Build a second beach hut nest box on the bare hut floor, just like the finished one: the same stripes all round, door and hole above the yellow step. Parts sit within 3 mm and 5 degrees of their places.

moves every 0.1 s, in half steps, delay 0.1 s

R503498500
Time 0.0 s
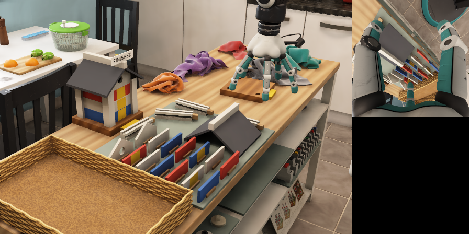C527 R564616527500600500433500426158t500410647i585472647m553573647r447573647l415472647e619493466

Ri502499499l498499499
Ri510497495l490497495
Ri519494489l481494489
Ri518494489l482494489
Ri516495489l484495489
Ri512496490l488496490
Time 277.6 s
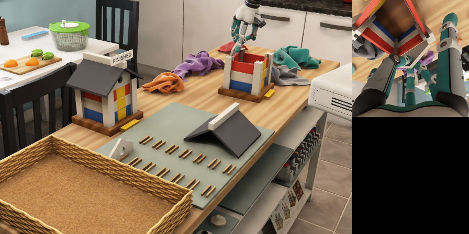C527 R568624662482598511416479549004t500491646i595469643m506509646r494509646l411471645e617516574

R489500505489500480500
R491500505491500481500
R494500503492500486500
R496500501495500491500
R500498500
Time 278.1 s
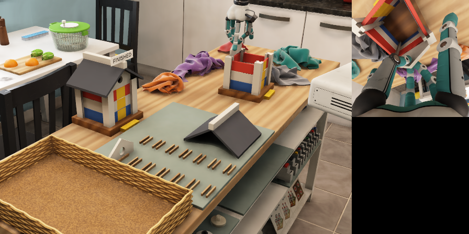C527 R566624664499600502414498551004t500491646i595469643m506509646r494508646l411471645e611525579

hold
hold
hold
R501502499
R501506499
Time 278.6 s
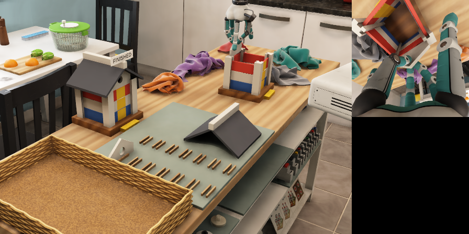C527 R565624664499600501414499551004t500491646i595469643m506509646r494508646l411471645e611525579

R501508499
R501506499t500520486i503499498m490482487r510482487
Rt500507496i501500499m497493496r503494496
R501500499t500499500i501500500m500501500r500501500
Rm500501500
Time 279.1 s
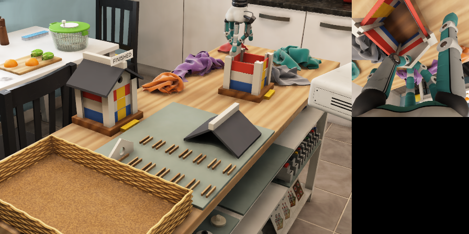C527 R565626664499600501414499551005t500490646i594469643m506509646r494509646l411471645e610525579

Rt500500499i502499499r500501499
Rt500500499m500500499r499500499
Rt500497499i502499499m502502499r498502499l497499499
Rt500494500i506498496m503504500r497503500l490497495
Rt500493500m503504500r498503501l485495491
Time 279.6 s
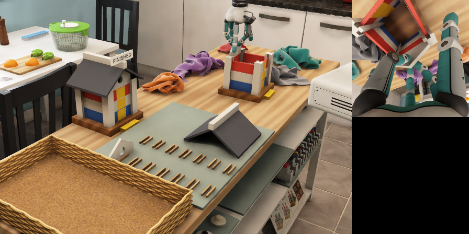C527 R565626664499600501414499551014t500484646i599467641m509512646r491512646l405469642e610525579

Rt500496501i510497492r498503501l486495491
Ri507498495l488496491
Ri510497491l490497492
Ri509497492
Ri506498495
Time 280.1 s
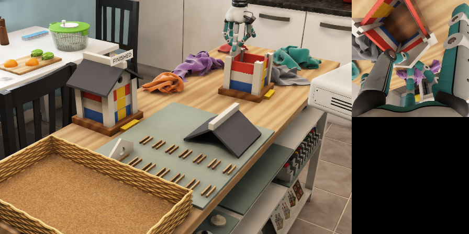C527 R565626664499600501414499551020t500482647i609464633m510514646r489514646l389464631e610525579

Ri504499497l498499498
R501496499
R501486499
R503474497
R502456496
R496446490t500498500i502500498m502502500r499502500
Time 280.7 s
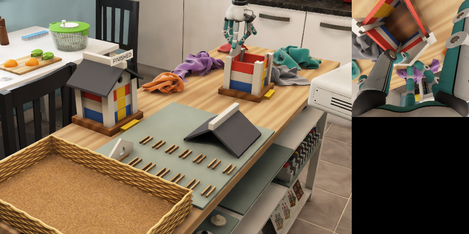C527 R565621664499600501414499551020t500482647i611464631m510514646r489514646l388463629e611523578

R477466464
R455496435
R443512417i503499497
R439514412500502500500
R439516412
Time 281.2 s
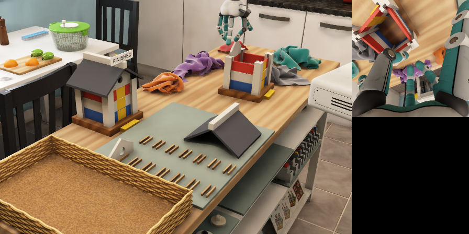C527 R555619649500600502414499551024t500480647i611464631m512516646r488516646l387463629e607516569

R440516414i502499498
R441516412
R441516412497502500500
R440516414
R441516415
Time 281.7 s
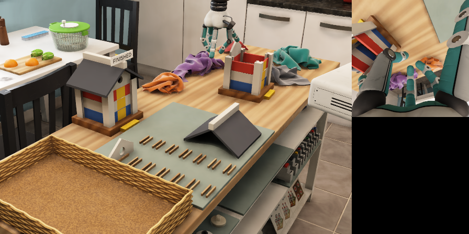C527 R538624625500600501415499552024t500480647i613463629m512516646r488516646l387463629e600513559

R443516414
R441516415
R440518414
R441516415499502501500
R441516415
